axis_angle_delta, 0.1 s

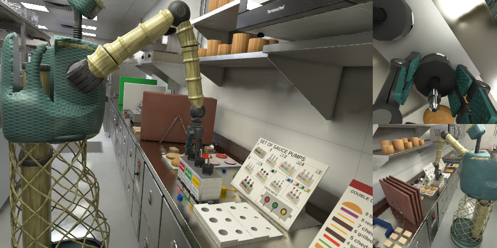R 607 -351 148, 1 0 -100, -48 87 0, 52. Base. Camera -58 -1420 544, 48 86 -19, 88 -47 11

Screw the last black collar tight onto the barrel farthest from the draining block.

position: 0.0 -0.3 -0.1; rotation: 0.00 0.03 -1.00 25.0; gripper: 4.0
base: 0.0 0.0 0.0
